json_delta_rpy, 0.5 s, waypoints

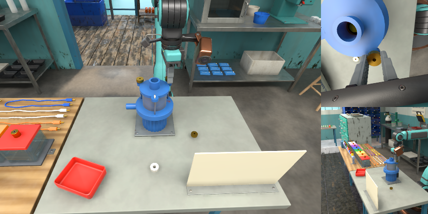R 357 4 222, 0 0 -100, -99 -11 0, 24. Camera 927 -60 582, -75 4 -66, 4 100 2

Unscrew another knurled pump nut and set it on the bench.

{"arm": {"position": {"x": -0.6, "y": -2.0, "z": 4.1}, "rotation": {"roll": -0.1, "pitch": 0.3, "yaw": 62.6}, "grip": 0.14}}
